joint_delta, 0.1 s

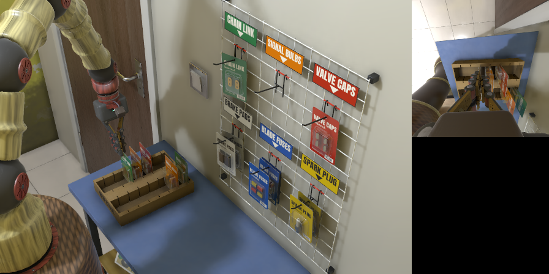R joints -56 33 35 82 -12 38 -36, 373 451 140, 4 -17 -99, 98 20 0, 0. Torso joints 406. Base. Camera 133 -851 1249, 29 71 -64, 92 -39 -1

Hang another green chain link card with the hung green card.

R499475493513504518495500 B500500500
